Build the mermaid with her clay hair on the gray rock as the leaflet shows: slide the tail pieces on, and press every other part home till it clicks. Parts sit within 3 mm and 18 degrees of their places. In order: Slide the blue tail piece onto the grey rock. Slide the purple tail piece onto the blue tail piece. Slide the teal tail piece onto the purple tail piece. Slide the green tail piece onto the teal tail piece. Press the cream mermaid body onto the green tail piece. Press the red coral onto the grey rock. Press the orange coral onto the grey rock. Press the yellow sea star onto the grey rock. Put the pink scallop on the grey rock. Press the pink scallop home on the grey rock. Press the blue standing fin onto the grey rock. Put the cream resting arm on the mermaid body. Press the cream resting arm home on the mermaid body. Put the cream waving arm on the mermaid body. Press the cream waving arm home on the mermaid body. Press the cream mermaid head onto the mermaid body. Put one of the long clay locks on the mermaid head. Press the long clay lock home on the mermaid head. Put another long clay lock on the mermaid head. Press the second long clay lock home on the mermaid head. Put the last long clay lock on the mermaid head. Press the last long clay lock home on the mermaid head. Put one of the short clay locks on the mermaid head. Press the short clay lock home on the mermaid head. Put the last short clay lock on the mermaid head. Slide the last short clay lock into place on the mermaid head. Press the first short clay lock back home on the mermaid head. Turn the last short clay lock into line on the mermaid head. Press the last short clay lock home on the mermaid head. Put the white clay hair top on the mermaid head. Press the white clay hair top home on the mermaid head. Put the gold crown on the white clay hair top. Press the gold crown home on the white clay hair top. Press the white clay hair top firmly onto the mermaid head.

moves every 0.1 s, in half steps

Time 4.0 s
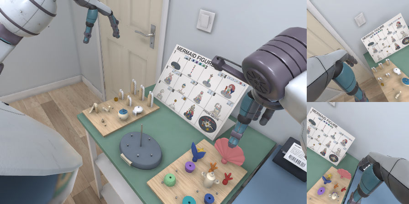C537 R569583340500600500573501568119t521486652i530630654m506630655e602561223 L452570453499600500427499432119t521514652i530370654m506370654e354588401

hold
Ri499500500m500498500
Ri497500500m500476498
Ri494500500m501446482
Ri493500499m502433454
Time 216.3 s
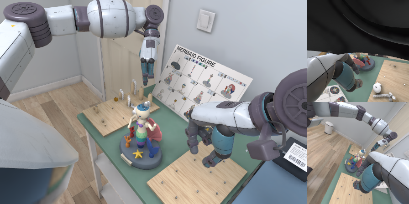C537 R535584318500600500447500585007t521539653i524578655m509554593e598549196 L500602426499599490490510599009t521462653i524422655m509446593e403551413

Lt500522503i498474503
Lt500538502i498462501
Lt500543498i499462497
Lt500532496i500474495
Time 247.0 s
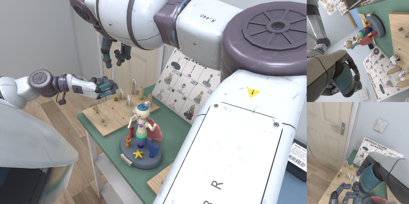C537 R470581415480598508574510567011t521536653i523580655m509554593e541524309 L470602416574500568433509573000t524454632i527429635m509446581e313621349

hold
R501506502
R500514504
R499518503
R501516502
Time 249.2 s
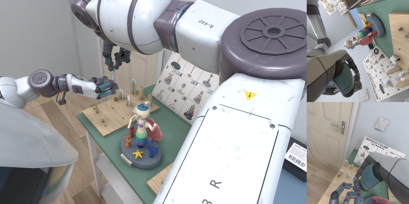C537 R470585416480598508574510567000t521545653i524569655m509553590e542526310 L470602416574500568433509573000t524454632i527429635m509446581e313621349

Rt501510497i502491497m500500496
Rt501511497m500500496
Ri501490497m500500496
Rm500500496
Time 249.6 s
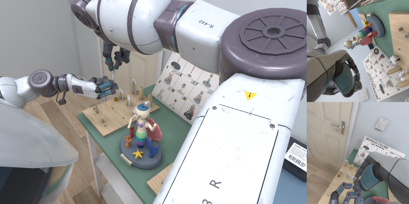C537 R470585416480598508574510567000t522545653i525570655m509553585e542526310 L470602416574500568433509573000t524454632i527429635m509446581e313621349

Rm500500496 Lt499499500i500502499m500499500
Rm500500497 Lt500499500i500500501m500500501
Lt500501500i500499500m500501500
Rm500501498 Lm500501500
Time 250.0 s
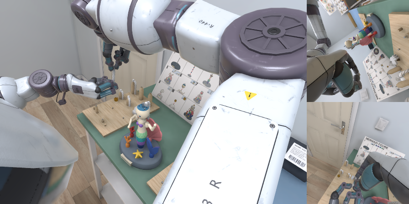C537 R470585416480598508574510567000t521545653i524569655m509554581e542526310 L470602416574500568433509573000t524454633i527429636m509446582e313621349

Lt500502500i500499499
Lt500502500i500498500
Rm500501499 Lt500505500i499495500
Lt500509500i499491500m500500505
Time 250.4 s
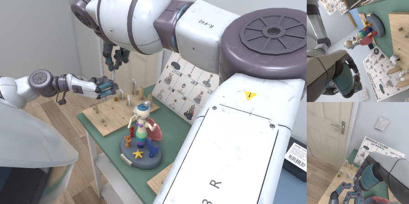C537 R470585416480598508574510567000t521545653i524569655m509555579e542526310 L470602416574500568433509573000t524457633i527426635m509446581e313621349

Lt500509501i499491500m500500508
Lm500500508
Lm500499506
Lt500501500m500499504
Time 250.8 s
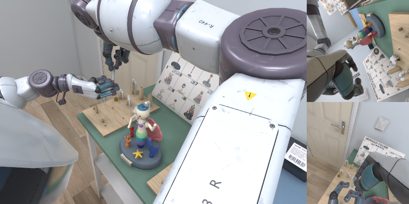C537 R470585416480598508574510567000t521545653i524569655m509555579e542526310 L470602416574500568433509573013t524466634i526418635m509446590e313621349

L497500499
L493500494
L488500488
L481500482
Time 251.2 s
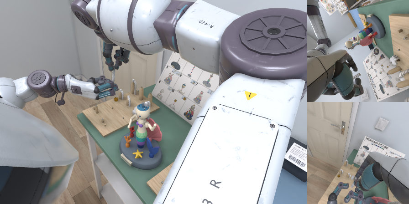C537 R470585416480598508574510567000t521545653i524569655m509555579e542526310 L468602415573500568432509573014t524466633i526417635m509446592e312621347

L470500471
L458500459
L452500455
L452500455e480510424
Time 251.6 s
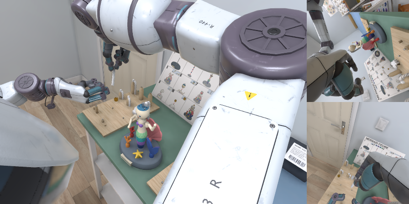C537 R470585416480598508574510567000t521545653i524569655m509555579e542526310 L460602407573500568432509573014t524466633i526417635m509446592e308625334

L463502466e484508437
L479502481e495508463
L492500492e500506485
Le501502497
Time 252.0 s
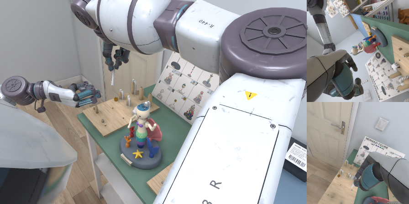C537 R470585416480598508574510567000t521545653i524569655m509555579e542526310 L455602402573499568432509573014t524466633i526417635m509446592e306626325

L500500500
hold
hold
L497490503499500503500
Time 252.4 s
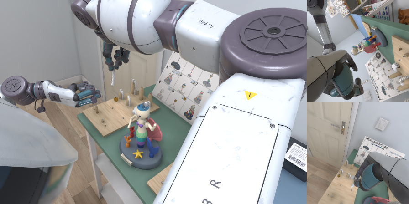C537 R470585416480598508574510567000t521545653i524569655m509555579e542526310 L455602402574499568433509573014t524466633i526417635m509446592e306626325

L491480508496498506500
L477472518488496512500
L463472531480492519500
L456470539472490527500e473388523
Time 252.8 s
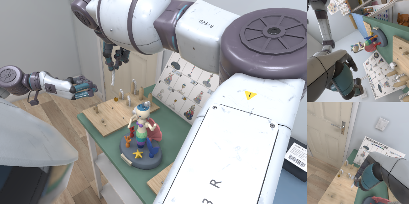C537 R470585416480598508574510567000t521545653i524569655m509555579e542526310 L450598406571511569430509571014t524466633i526417635m509446592e302612327

L453470542466488532500e481394528
L454470544460484534500e488388533
Re500500500 L456472545459484535500e496386541
L458474544457484536500e506396550
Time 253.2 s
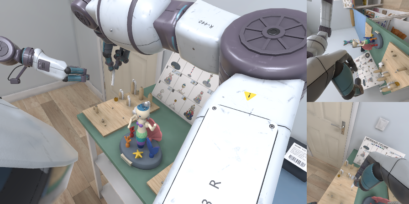C537 R470585416480598508574510567000t521545653i524569655m509555579e542526310 L440593415558546568422508561014t524466633i526417635m509446592e299590334

L455474548453482538500e518412562
L456476549450482537500e526426570
L455478552448482536500e533440577
L453480553447482534500e539458581
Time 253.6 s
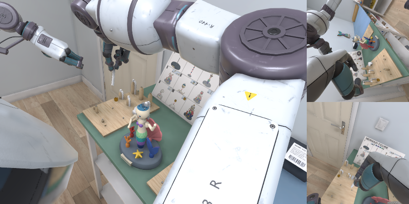C537 R470585416480598508574510567000t521545653i524569655m509555579e542526310 L430590424535579551413506549014t524466633i526417635m509446592e304574348

L452480556447482534500
L448482557446484532500
Rt503510497 L445484559447484529500
L447486553454486524500
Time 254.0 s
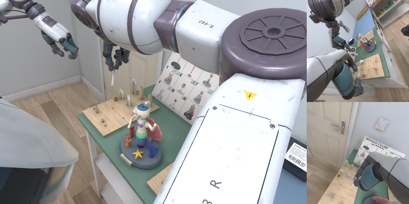C537 R470585416480598508574509567000t521545653i524569655m509555579e542526310 L418587434511597520407503537014t524466633i526417635m509446592e314569365

L453488547465488520500
L462490534476492515500
L475492522486496508500
L487496510493498505500
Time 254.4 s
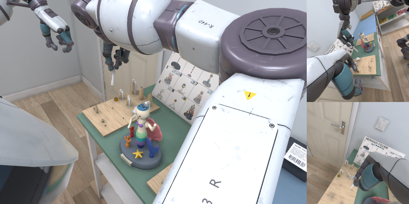C537 R470585416480598508574509567000t522545653i524569655m509555579e542526310 L410584441501600500405501531014t524466633i526417635m509446592e320569373

L493498505
L496500502
hold
hold
hold
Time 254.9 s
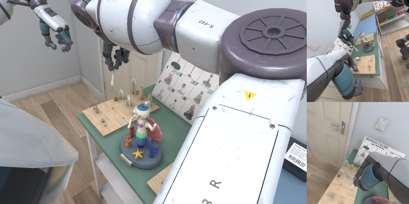C537 R470585416480598508574510567000t522545653i524569655m509555579e542526310 L409584441500600500405500531014t524466633i526417635m509446592e321569374

R510494493
R521486489
R540478481502496499500e531486471
R555476472501492497500e547486458
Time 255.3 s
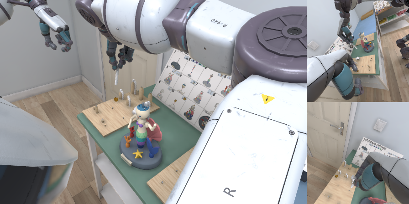C537 R476582413481598508573509568000t522545653i524569655m509555579e545524307 L409584441500600500405500531014t524466633i526417635m509446592e321569374

R575476461501484497500t501510497e571496443
R587482454503476497500e589506429
R594488446505470496500e599514416
R594494440505466496500e602524408
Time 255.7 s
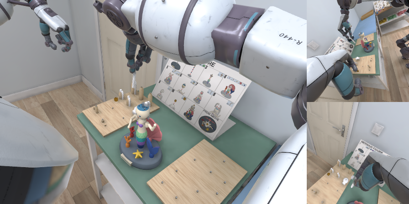C537 R493578403483598508560504580000t522545653i524569655m509555579e562525292 L409584441500600500405500531014t524466633i526417635m509446592e321569374

R590502435506464498500e600538404
R585508430506462498500e596546400
R579516425506462498500e587546395
R570520420506464498500
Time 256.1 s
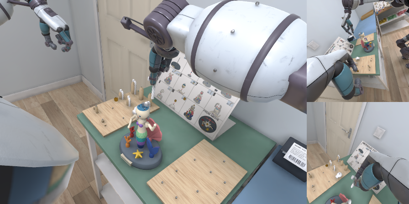C537 R510580388483598508536499593000t522545653i524569655m509555579e582533271 L409584441500600500405500531014t524466633i526417635m509446592e321569374

R548526414504468498500
R526530413504472498500
R497530432502478499500e531528441
R478528453501484502500
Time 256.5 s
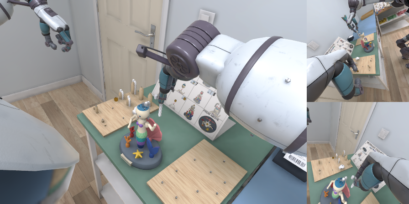C537 R514586372483598508518495598000t522545653i524569655m509555579e593542253 L410584441500600500405500531014t524466633i526417635m509446592e321569374

R472522475
R482514488498496501500 L499502503
R492506497
hold
